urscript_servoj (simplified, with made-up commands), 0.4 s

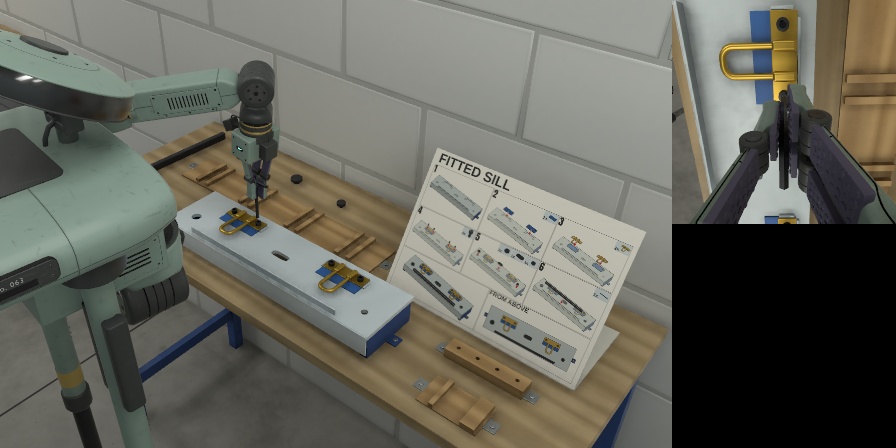R joints -87 111 66 120 64 103 -136, 561 151 155, -2 11 -99, 99 11 0, 5. Torso joints 618. Base. Camera -156 -898 976, 54 60 -59, 75 -67 1
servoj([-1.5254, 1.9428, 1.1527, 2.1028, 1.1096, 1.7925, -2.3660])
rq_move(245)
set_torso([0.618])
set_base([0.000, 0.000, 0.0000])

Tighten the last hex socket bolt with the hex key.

servoj([-1.5283, 1.9268, 1.1790, 2.1298, 1.1334, 1.7682, -2.3746])
rq_move(255)
